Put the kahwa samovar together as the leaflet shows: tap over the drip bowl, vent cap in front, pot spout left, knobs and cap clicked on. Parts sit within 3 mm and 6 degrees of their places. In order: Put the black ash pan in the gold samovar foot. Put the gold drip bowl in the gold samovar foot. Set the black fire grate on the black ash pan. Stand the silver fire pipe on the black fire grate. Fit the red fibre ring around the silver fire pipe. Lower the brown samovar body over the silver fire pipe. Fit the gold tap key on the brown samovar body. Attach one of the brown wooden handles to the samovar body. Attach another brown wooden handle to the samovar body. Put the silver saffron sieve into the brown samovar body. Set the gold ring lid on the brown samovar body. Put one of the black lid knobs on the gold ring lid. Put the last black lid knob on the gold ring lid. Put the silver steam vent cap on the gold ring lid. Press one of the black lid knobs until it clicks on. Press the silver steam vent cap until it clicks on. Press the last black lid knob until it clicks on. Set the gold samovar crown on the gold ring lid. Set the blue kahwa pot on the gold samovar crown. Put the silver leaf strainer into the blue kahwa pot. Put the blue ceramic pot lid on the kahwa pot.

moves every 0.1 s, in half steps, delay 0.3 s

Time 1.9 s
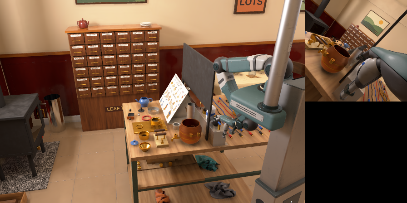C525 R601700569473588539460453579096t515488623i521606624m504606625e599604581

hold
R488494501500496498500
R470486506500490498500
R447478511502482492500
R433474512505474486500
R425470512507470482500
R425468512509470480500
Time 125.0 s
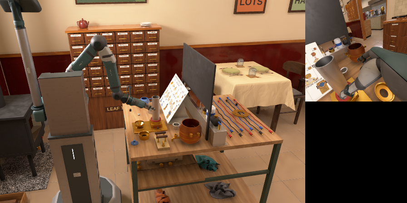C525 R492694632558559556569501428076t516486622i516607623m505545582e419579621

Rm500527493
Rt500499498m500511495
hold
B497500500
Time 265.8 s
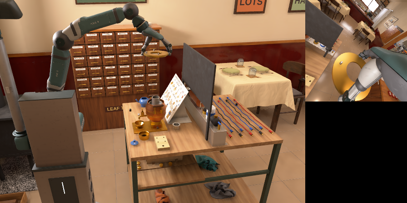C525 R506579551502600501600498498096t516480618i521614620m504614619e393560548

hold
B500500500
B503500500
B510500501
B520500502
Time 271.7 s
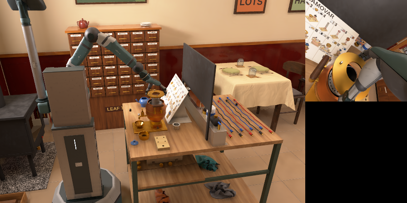C525 R506677648503600503600497494096t516480618i521614620m505614620e405572646

R500510500
R500510500
R500510500
R500510500
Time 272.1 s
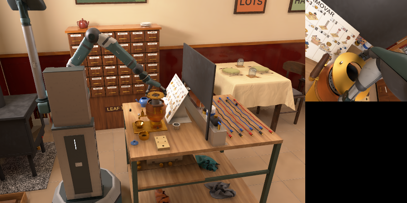C525 R506680648503600503600497494096t516480618i521614620m505614620e406573646

R500510500
R500510500
R498510500
R500510500
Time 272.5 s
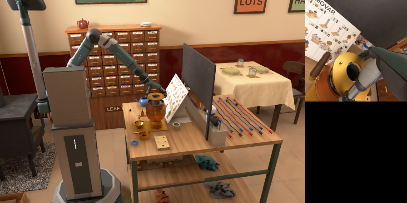C525 R506682648503600503600497494096t516480618i521614620m505614620e408573646

R500510500
R500510500
R498510500
R498510500
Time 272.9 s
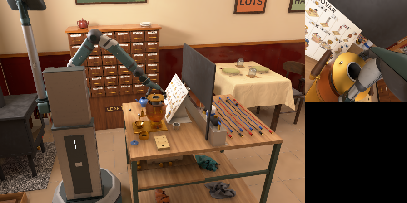C525 R506684648503600503600497494096t516480618i521614620m505614620e409574646

R500510500t500517505i499480506
R500510500
R500510500
R500512500
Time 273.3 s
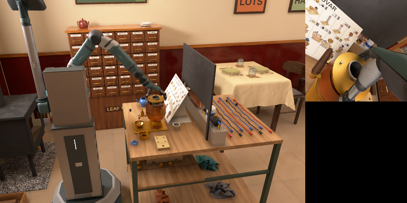C525 R506687648503600503600497494096t516480618i521614620m505614620e410575646

R500512500
R500510500
R500508500
R500508500
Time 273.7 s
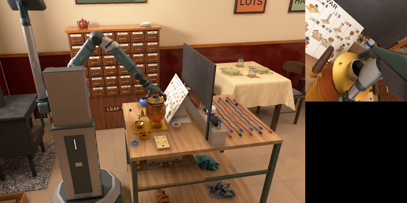C525 R506690648503600503600497494096t516480618i521614620m505614620e412577646

hold
R498502500t499514505i499485505m500499500
Rt500504502i500495502
Rt500499499i500501499m500501499
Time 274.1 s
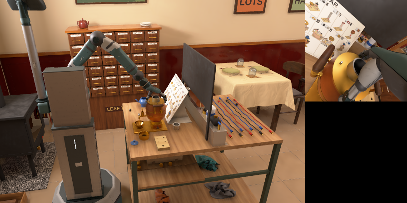C525 R506691648503600503600497494096t516480618i521614620m505614620e413577646

Rt506497498i500503498m500504498
Rt505495497i500505497m500506496
Rt498492495i500510492m500508494
Ri500508494m500506496
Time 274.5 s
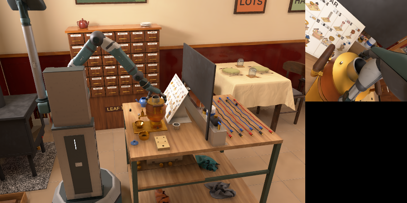C525 R506691648503600503600497494096t517477617i522616619m505616619e413577646

Rt496497497i500504496
hold
hold
hold
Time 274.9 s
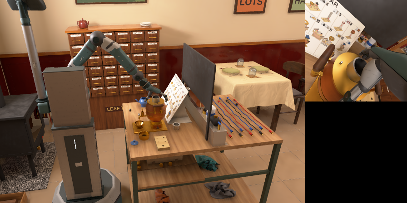C525 R506691648503600503600497494096t515470613i522625612m505623614e413577646

R500480500
R500458500502502498500
R500442500
R496442502500500500500t500503502i500494504m500495504
R487450515498496500500t500509506i500488508m500489508
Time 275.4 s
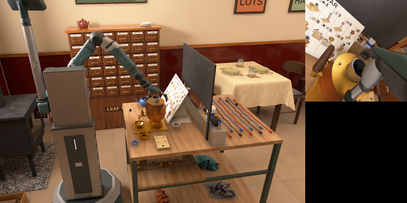C525 R506689648503600503600497494096t515470612i522624612m505624614e412577646

R474462533498490500500t500511507i500489508m500489508
R455482556496484500500i500490507m500488507
R442500575496480498500t500505503i500490506m500488505
R433516585496476498500t500503502i500488505m500488503
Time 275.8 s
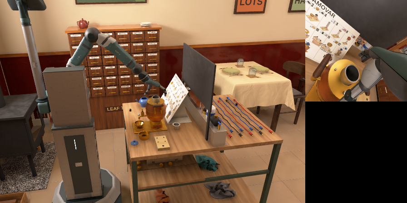C525 R504678650504600503600496495096t515475616i522616617m505617619e405572646

R431524586494474498500t500505503i500487503m500489501
R429532586494472500500t500507503i500490501m499487500
R429540584494472500500t500512504i500488500m499488500
R434546583496472500500t500512502i500488500m500488500
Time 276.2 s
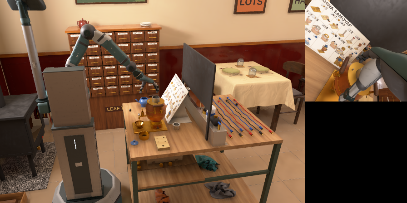C525 R490679666506600500599494513096t515483621i521600625m505600625e396567651

R436552581496474500500i500488500m500488500
R436558579496474502500t500513500i500488500m500488500
R436564575494472502500t500512500i500488500m500488500
R440568571494472502500t500512500i500488500m500490500
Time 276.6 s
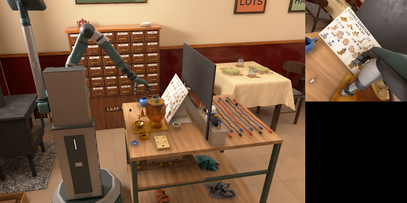C525 R478687680507600497595494530077t515495624i521587625m504587625e395567655

R440572571496474502500t500512500i500495500m500495500
R442574569496476502500t500512500i500496500m500497500
R444576565498476502500t500511500
R449578559498478502500t500501500i500497500m500498500
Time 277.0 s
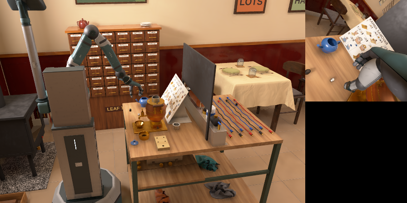C525 R466700695507600494588497548049t515509624i521573625m504572625e399570663

R455578552498482502500t501506499i499494499m500497499
R466572540498486500500t500502500i500499500m500499500
R476564529500490500500t501510499i500496499m500498500
R487550517t500502500i500503500m500501500
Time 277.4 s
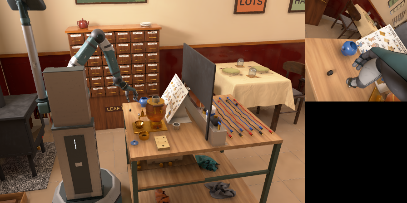C525 R455716707507599492579499562037t515519624i521570625m504570625e407579675

R494538508
R496520502
hold
hold
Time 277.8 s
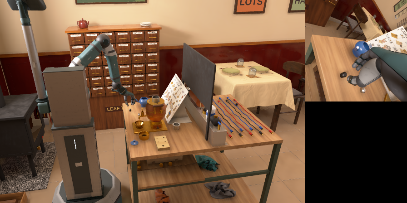C525 R451729712507599492575500566029t516525624i521568625m504569625e413589683

R500500500
hold
R500504500
R500508502498498500500
R502512502
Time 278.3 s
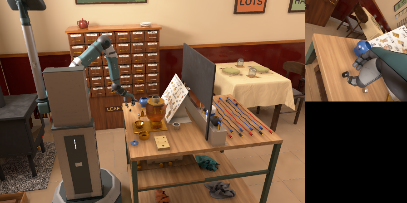C525 R451730712507599493575500566031t515524624i521570625m504570625e415591685

R502512500
R500512500
R498512500
R500510500
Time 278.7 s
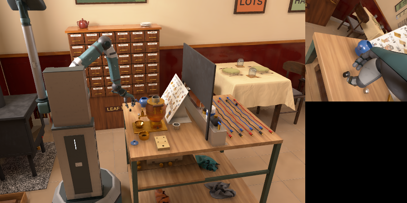C525 R451732712507599492574500567031t515524624i521570625m504570625e415592685

R500510500
R500512500
R500512500
R500512500
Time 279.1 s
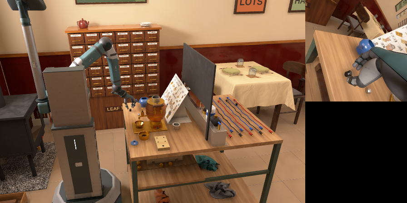C525 R451734712507599492574500567031t515524624i521570625m504570625e417595686

R500510500
R500512500
R500512500
R500512500
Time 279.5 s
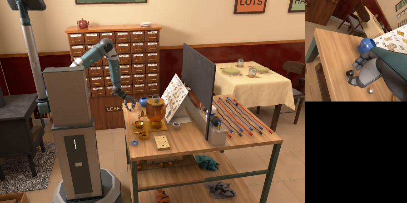C525 R451737712507599492574500567031t515524624i521570625m504570625e418597687

R500508500
R500506500
hold
hold
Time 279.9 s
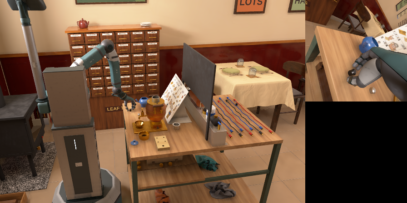C525 R451739712507599492574500567031t515524624i521570625m504570625e419599688

hold
Rt500509500i500491500m500491500
Rt500503500i500499500m500499500
Rt500503500i500497500m500497500
Rt500503500i500496500m500496500
Ri500496500m500496500
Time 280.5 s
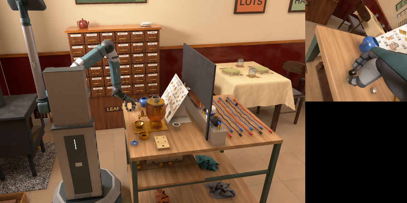C525 R451740712507599492574500567028t515525624i521568625m504568625e419600688

Ri500495500m500496500
Rt499500500i500499500m500500501
Rt500504499i500497499m500499500
Rt500508498i500494498m500497499
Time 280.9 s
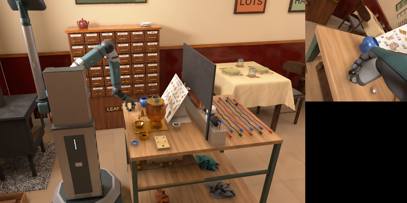C525 R451740712507599492574500567018t516530624i521563625m504563625e419600688

hold
Rt501505499i500496499m500498499
hold
R500494500t501505499i499496499
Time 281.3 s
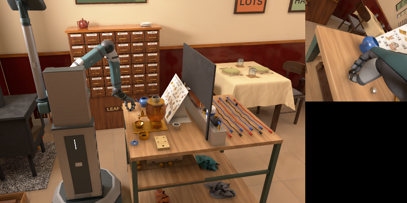C525 R451740712507599492574500567014t515533624i521561625m504561625e419600688

R500486500i499495499
R500478500
R500468500
R500466500
